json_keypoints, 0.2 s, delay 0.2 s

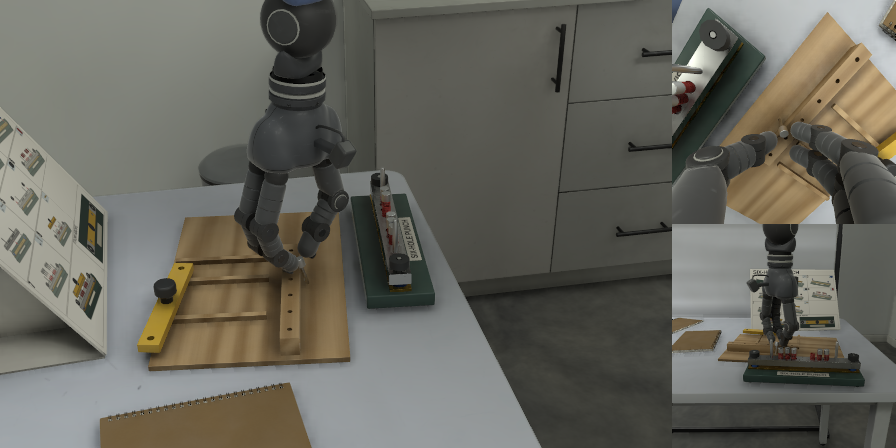R 793 93 53, 7 3 -100, 58 81 6, 15, tips 0 -20 177, 15 17 178, -15 18 178. Camera 504 907 553, 25 -84 -48, -96 -26 -3
{"arm": {"points": [785.1, 90.1, 172.8, 783.0, 79.3, 52.0, 803.2, 107.3, 54.1], "thumb": [0.0, -19.5, 177.0], "index": [15.2, 17.2, 178.0], "middle": [-15.2, 17.9, 178.4]}}

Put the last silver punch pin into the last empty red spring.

{"arm": {"points": [784.8, 89.4, 169.4, 783.8, 80.2, 48.8, 801.9, 105.2, 50.7], "thumb": [0.0, -15.5, 177.0], "index": [15.2, 15.1, 178.9], "middle": [-15.2, 13.9, 178.4]}}
